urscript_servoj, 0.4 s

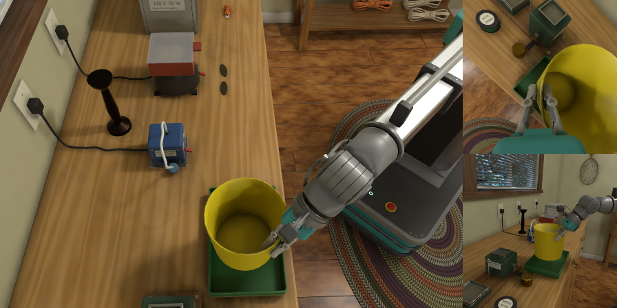R joints 3 156 158 -11 -52 -4, 962 -81 176, 60 -18 -78, 0 -97 23, 8. Torso joints 704. Camera 1188 29 839, -41 -39 -83, -69 73 0
servoj([0.0573, 0.156, 0.158, -0.1864, -0.9099, -0.0701])
rq_move(227)
set_torso([0.704])

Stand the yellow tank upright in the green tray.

servoj([0.0534, 0.156, 0.157, -0.1845, -0.9082, -0.0796])
rq_move(255)
set_torso([0.702])
